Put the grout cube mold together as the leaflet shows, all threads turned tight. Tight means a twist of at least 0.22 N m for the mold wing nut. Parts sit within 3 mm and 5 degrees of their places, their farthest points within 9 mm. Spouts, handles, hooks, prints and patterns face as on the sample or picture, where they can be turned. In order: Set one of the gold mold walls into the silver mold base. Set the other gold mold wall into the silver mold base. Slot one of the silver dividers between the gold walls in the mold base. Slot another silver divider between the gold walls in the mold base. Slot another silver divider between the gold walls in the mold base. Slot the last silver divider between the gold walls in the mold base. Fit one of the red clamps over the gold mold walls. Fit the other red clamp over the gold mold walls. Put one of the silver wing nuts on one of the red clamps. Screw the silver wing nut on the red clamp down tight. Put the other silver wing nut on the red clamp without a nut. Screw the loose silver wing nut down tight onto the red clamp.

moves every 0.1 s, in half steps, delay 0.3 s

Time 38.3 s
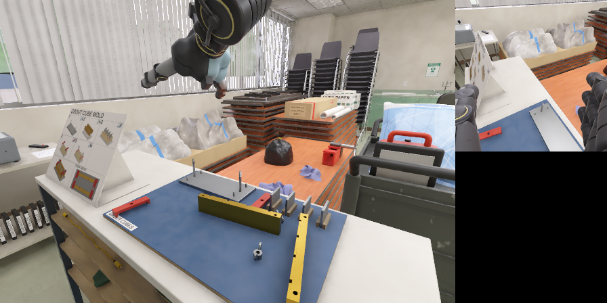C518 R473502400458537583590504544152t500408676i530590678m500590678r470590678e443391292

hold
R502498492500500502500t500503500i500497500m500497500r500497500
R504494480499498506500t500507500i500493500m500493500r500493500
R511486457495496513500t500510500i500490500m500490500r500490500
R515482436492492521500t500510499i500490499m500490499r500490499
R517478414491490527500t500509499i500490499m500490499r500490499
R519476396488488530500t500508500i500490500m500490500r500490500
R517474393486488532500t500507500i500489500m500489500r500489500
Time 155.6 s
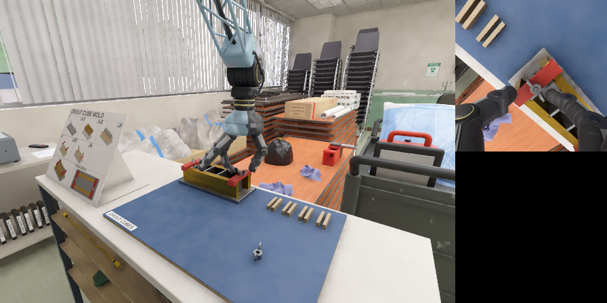C518 R509565413496600500401496487043t500466676i530625657m500533678r470622659e471427329

hold
hold
R500500500500508500500t500501500m500498500r500503497
R500500500500516500500t500505500m500495500
R500500500500526500500t500508500m500492500
R500500498500534500500t500511500m500489500r500503497
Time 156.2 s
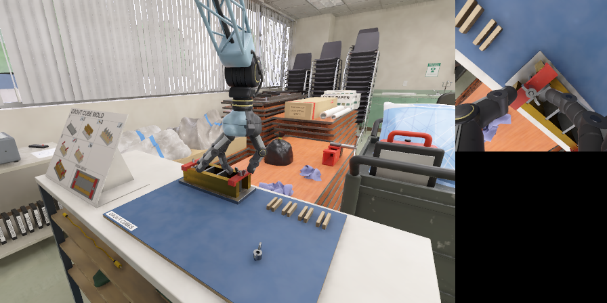C518 R508566412496600500401496488042t500466676i530625657m500532678r470622659e471426329

R500500498500540500500t500502500i500499501m500495499r500503497
R498498498500542500500t500510497i500495504m500484495r500501499
R498500500500552500500t500501500i500501500m500498500r500504496
R500500500500566500500t500505499i500500501m500493498r500503497
R500498500500578500500t500512496i500495504m500484494r500501499
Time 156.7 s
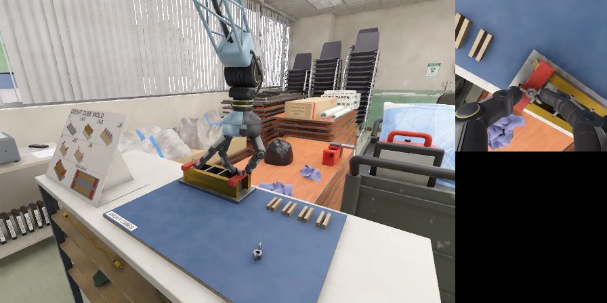C518 R508566412497600501401496516024t500475676i530624657m500522678r470621661e468425331

R500500500500584500500t500520492m500471486r500497503
R500500500500586500500t500517493i500490508m500475488r500494505
R500500498500588500500t500512496i500494504m500482492r500493505
R501500496500588500500t500502500i500497502m500489496r500493505
R499500496500588500500t500499501i500499501m500494498r500494504
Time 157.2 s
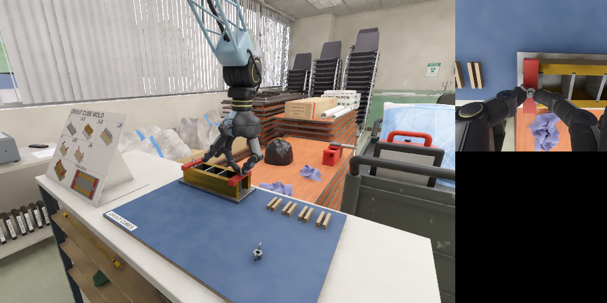C518 R508565413498600503431496572001t500486672i530614666m500510674r470617663e461422336

R499502496500588500500t500496502i500501499m500498499r500494504
R497502495500588500500t500494503m500501500
R496502497500588500500t500493503i500502498m500503501
R496504497500588500500t500494503i500501499m500503501r500502499
R496504499500586500500i500501499m500502502r500505496
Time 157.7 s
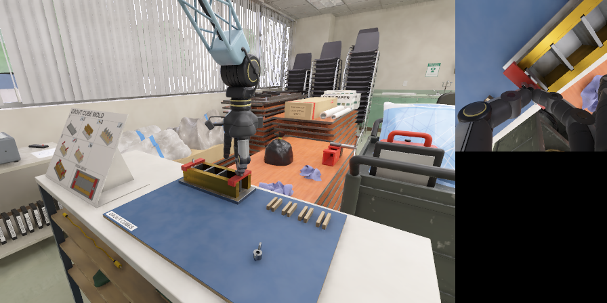C518 R508565412500600504503496600000t500488672i530607671m500510675r470608670e452420343

R494504499500584500500t500495503i500502499r500508494e458504537
R494506501500574500500t500495503i500505497m500500501r500509493
R492506500500562500500i500507495r500511491
R492506500500552502500t500495502i500506495m500499500r500511491
R493506503500546502500i500506495m500499500r500509493
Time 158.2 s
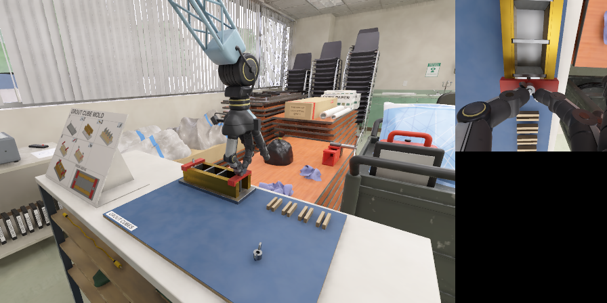C518 R509565412503600503571496570007t500485673i530610669m500516678r470608670e442420350

R493506503500544500500i500505496m500499500r500509493
R493506505500544500500i500504497
R491508504500536500500i500503497r500504496
R493508505500526502500i500503498r500502498
R493506505500516502500
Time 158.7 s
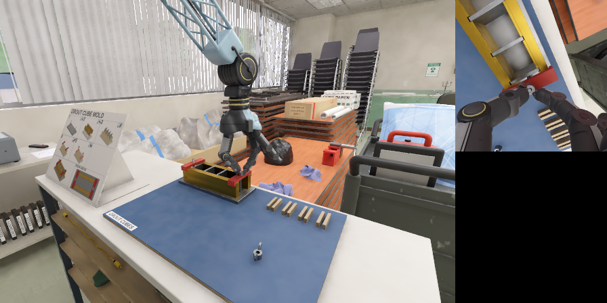C518 R509565411504600502594496533009t500485674i530618662m500517678r470620662e437421354

Rm500498499
Ri500501499r500504496
R493508507
R493508507500500500500r500503497
R493506507500492500500t500494502i500503497m500499500r500503497
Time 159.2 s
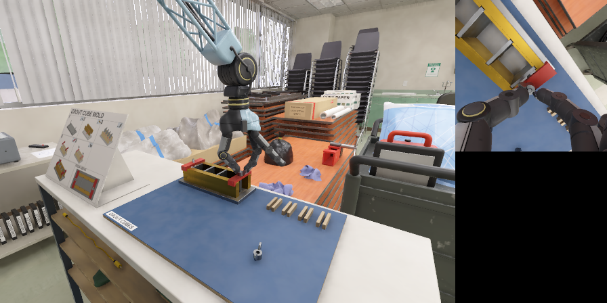C518 R508565411504600501598496517010t500485674i530622660m500518678r470619662e436421356

R493506507500482500500t500492502i500504496m500502500r500503497
R493506507500468502500t500491502i500505496m500504500
R493506505500458502500t500490503m500504500
R498504502500462500500t500493502m500503500
R500500498500472500500t500497501i500501499
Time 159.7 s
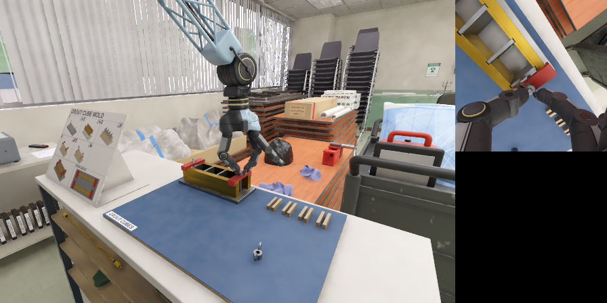C518 R508565411504600501596496526013t500483674i530621661m500519678r470616664e437421355

R500500498500484500500t500499500
Rr500506495
R500500500
hold
Rr500505496
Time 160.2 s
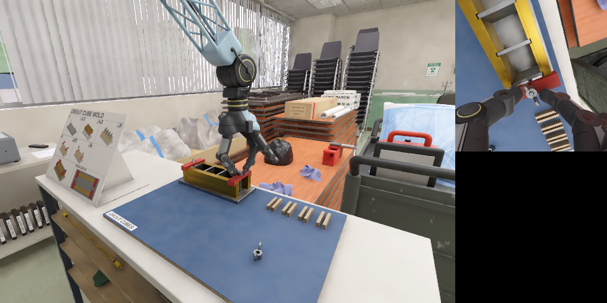C518 R507566412503600502587497550025t500475676i530625657m500523678r470615665e440421352

Rr500505496
R500500500500504500500t500502499m500497499r500506494
R500502500500508500500t500505498i500497503m500492497r500503498
R500502500500514500500t500502499i500499500m500497499r500503497
R502504500500522500500t500505499i500498502m500494498r500502498
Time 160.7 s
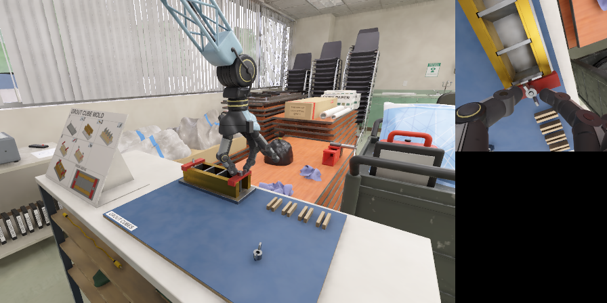C518 R508565412503600502587497549024t500475676i530625657m500523678r470621660e440421352

R502502500500526500500t500507498i500495504m500491497r500495504
R502502498500528500500t500508498i500493506m500489497r500492506
R500500498500528500500t500497501i500504496m500505502r500502498
R500500500500528500500m500508503r500506495
R500502500500528500500t500496502m500508503
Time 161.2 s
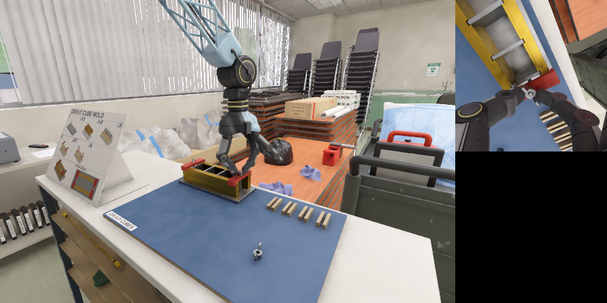C518 R508566412503600502594497534012t500480675i530620662m500515676r470621660e438422355

R500502500500526500500m500506502
R500500502500526500500m500501500e482508517
R498500502500528500500m500498499
R500502502500526500500
R500502502500520500500t500501500m500496499
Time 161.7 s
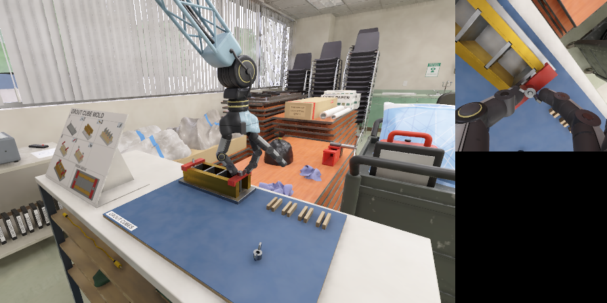C518 R508566412503600501599497510024t500476676i530624657m500523679r470625657e435423357

R499500504500514500500t500501499
Rt500502499m500494498
Rm500493498
Rt500503499
Rm500492498
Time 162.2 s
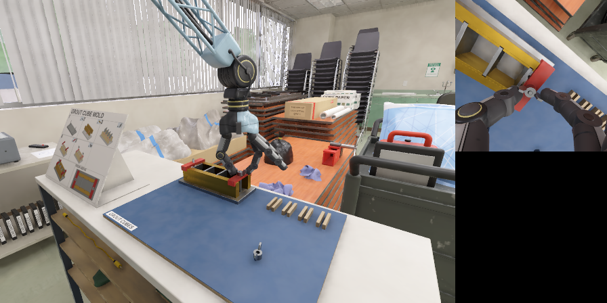C518 R508566412503600500600497494026t500475677i530625657m500524679r470625657e433424359

R499500504500506500500m500491497
R499500504500512500500t500504499
R499500504500522500500m500490497
R499500504500530500500t500503499m500493498
R499500504500534498500t500505498i500498502m500491497r500497502
R499500504500536498500t500508498i500493506m500487496r500493506
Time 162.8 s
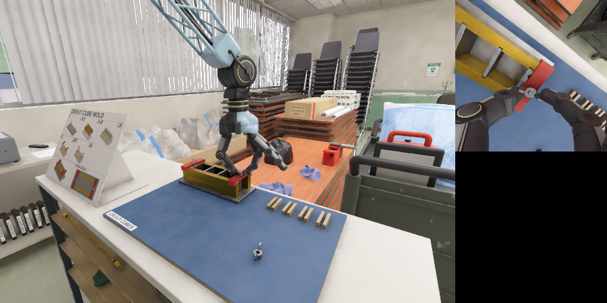C518 R508566412503600499599497490025t500475676i530625657m500524679r470625657e432424360

R499500504502534500500t500509497m500486495r500493506
R499500504502528500500t500510497i500492506m500484495r500492506
R502500502500520500500t500509497i500492506r500492506
Ri500492506m500485495r500492506
Ri500492505r500492505
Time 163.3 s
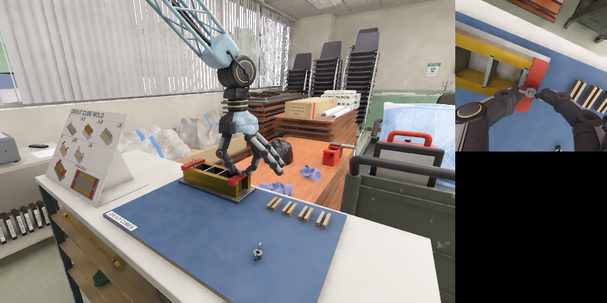C518 R508566412503600499594497465025t500476676i530619662m500524679r470619662e430425362

Ri500492505r500492505
Ri500492505r500492505
R499500504500502500500t500513495i500492505m500478491r500492504
R502500502500498500500t500518493i500492504m500471488r500494503
R502500502500492500500t500519493i500494503m500470487r500495502
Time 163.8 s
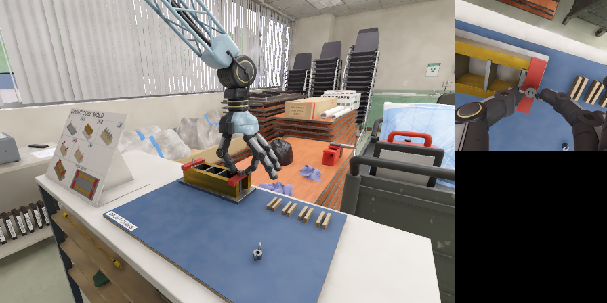C518 R508566412503600498592497461025t500476676i530607670m500524679r470606670e429426363

R502498502502486500500t500520492i500495502m500469486r500495502
R500496502502478500500i500496502
R502490500500474498500t500518493m500473488
R500478498500476498500t500515494m500478491r500498501
R501462494500482500500t500513495m500483493
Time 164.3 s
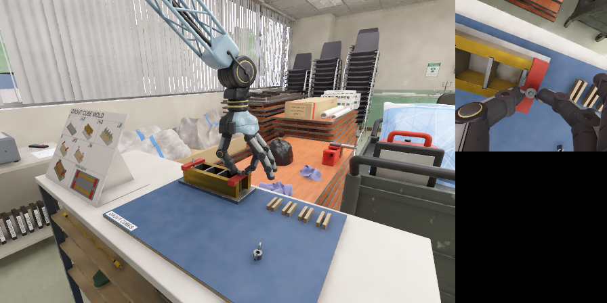C518 R508566412503600499596497471018t500478675i530597675m500519677r470597675e431425361

R502452480502492500500t500509496m500488495
R502456460502502498500t500506498i500499500m500492497
R504480438504508499500t500491504i500529481m500512505r500530481
R508500418504512499500
R512514400504516499500
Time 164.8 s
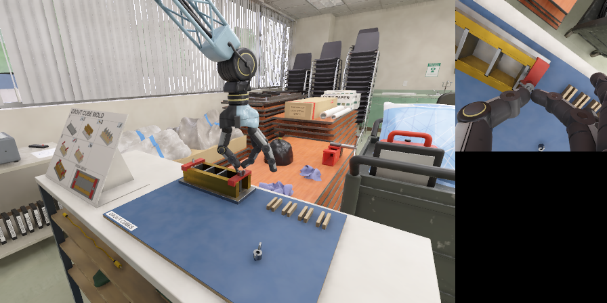C518 R508559409504600501599496488000t500488672i530595676m500507673r470595676e431418355

R509522392507518497500i500510492
R509528392507518497500
R510532390507516497500
R512534390505516497500
R512536390505516497500
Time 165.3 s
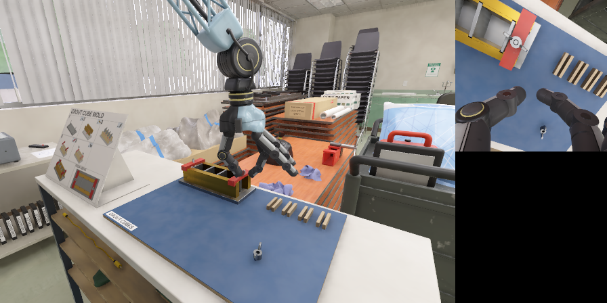C518 R510561387506600505597495475016t500479676i530624657m500519678r470624658e434410344

R510536398505516497500
R510532410505514497500
R505524432503512496500
R503518454502508498500
R501512474
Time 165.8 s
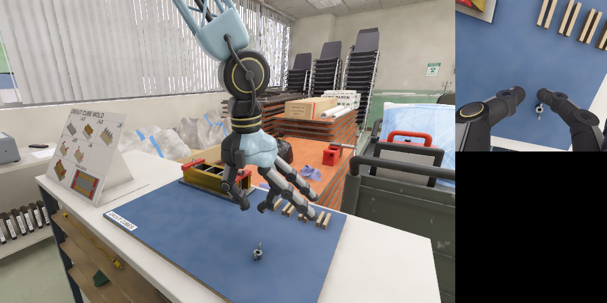C518 R513570359510599509592494461016t500479676i530625656m500519678r470624657e444406331

R502506488500502500500
hold
hold
hold
R502504498500498500500
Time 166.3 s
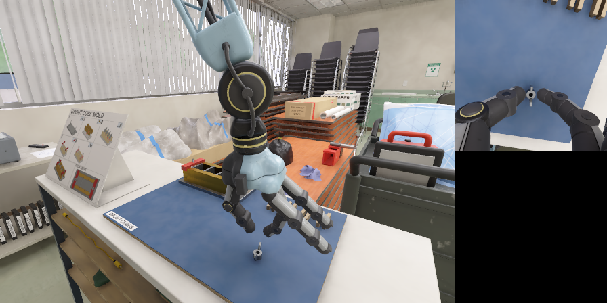C518 R514574351512599510590493457016t500479676i530625656m500519678r470624657e448406327

R502510498
R503520496500498500500
R503528496500498500500
R500532498
R500532500
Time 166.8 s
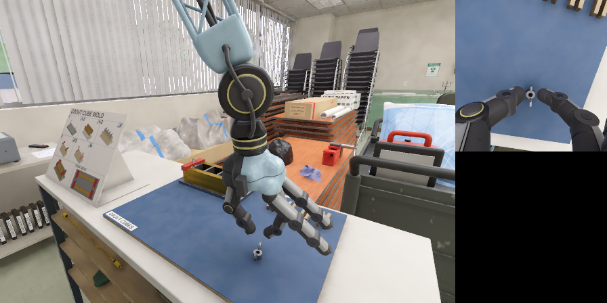C518 R514575350512599510590493457016t500479676i530625656m500519678r470624657e450407327

R500524500
R500516500
hold
R500502500
hold
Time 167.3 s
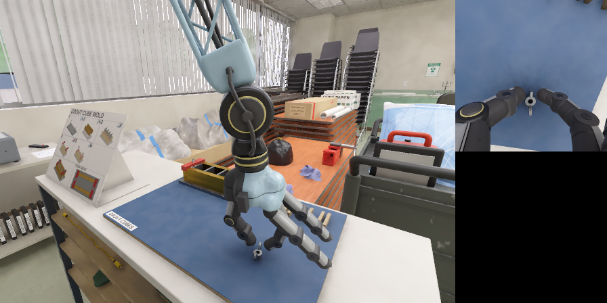C518 R515582350512599510591493458016t500479676i530625656m500519678r470624657e455411328

hold
Rt500502500m500498500
Rt500505500m500495500
hold
Rt500505500m500495500
Rt500505500m500495500
Rt500505500m500495500
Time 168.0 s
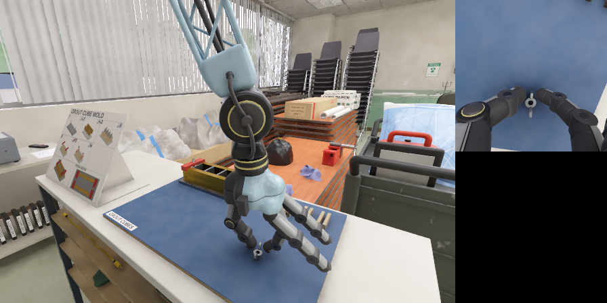C518 R515583350512599510591493458010t500482676i530625656m500515678r470624657e456411327

Rt500505500m500495500
Rt500501499i500499501m500498499
Rt500508496i500496504m500486493r500498502
Rt500517491i500493506m500473485r500495505
Rt500523488i500493506m500466480r500492506
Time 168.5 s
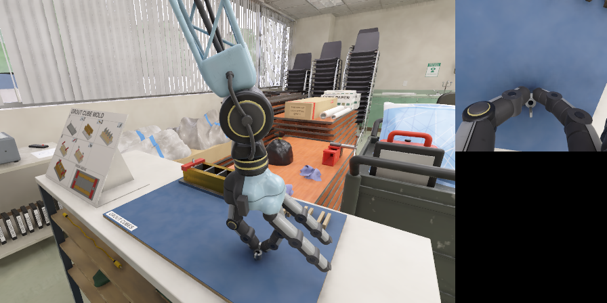C518 R515583350512599510591493458001t500487676i530625656m500511679r470624657e456411327

Rt500522489i500492506r500492507
R500498500i500492506r500492506
R500492500500498500500i500492506r500492506
R500482502500496500500i500492505r500492505
R494474509500488500500i500492505r500492505
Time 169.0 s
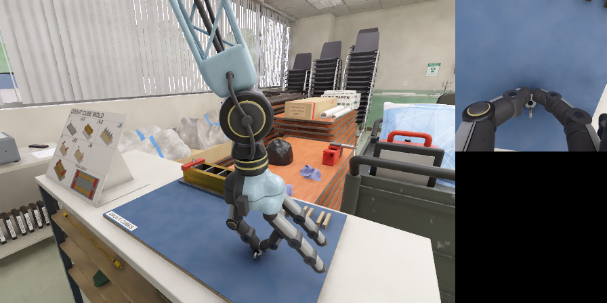C518 R515583350512599510591493458000t500489675i530614666m500509677r470614666e456411327

R488468520500478500500i500492505r500492505
R481466535500464500500i500492505r500492505
R477468546500450500500
R471474555498440500500
R470478559500434500500e491492496
